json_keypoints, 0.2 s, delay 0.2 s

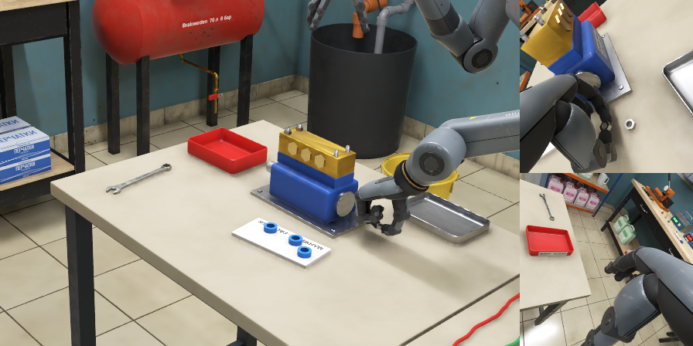R 480 -174 263, 0 0 -100, 100 0 0, 96, tips 17 -13 122, 29 106 123, 6 107 125, -18 107 121. L 412 330 16, 0 -1 -100, -81 59 0, 2, tips 16 -32 107, 25 -56 109, 6 -45 66, -13 -42 59. Base. Camera 634 1745 787, 0 -90 -43, -100 -3 5
{"right": {"points": [479.8, -174.2, 383.2, 421.8, -174.2, 263.2, 537.8, -174.2, 263.2], "thumb": [16.9, -12.7, 121.9], "index": [29.1, 106.0, 123.5], "middle": [5.6, 107.0, 124.6], "ring": [-18.0, 106.8, 121.1]}, "left": {"points": [412.3, 330.6, 136.1, 403.0, 336.2, 16.1, 420.6, 323.4, 16.1], "thumb": [16.4, -32.0, 106.9], "index": [24.8, -56.2, 109.0], "middle": [5.6, -44.5, 66.5], "ring": [-13.5, -42.2, 58.6]}, "base": [0.0, 0.0, 0.000]}

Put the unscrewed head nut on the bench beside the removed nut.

{"right": {"points": [480.0, -174.5, 382.9, 421.9, -174.5, 262.9, 537.9, -174.5, 262.9]}, "left": {"points": [412.3, 330.5, 128.9, 403.9, 335.8, 8.9, 420.0, 324.0, 9.0], "thumb": [17.4, -35.0, 105.9], "index": [24.8, -53.2, 107.0], "middle": [5.6, -44.5, 66.7], "ring": [-13.5, -42.2, 59.6]}, "base": [0.0, 0.1, 0.000]}
